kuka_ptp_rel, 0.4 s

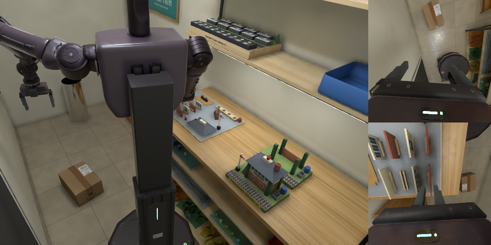R joints 26 2 -4 68 39 -95 125, 573 -261 113, 0 0 -100, -31 95 0, 20. L joints -48 121 12 96 -48 16 118, 437 463 207, 0 0 -100, 0 -100 0, 110. Torso joints 896. Base. Camera -814 142 941, 76 -28 -59, -31 -95 5

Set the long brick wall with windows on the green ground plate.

R: PTP_REL {A1 0.72, A2 -0.33, A3 -0.20, A4 -1.04, A5 0.35, A6 0.15, A7 0.82}
L: PTP_REL {A1 -0.15, A2 0.07, A3 0.06, A4 -0.14, A5 0.06, A6 0.09, A7 -0.01}
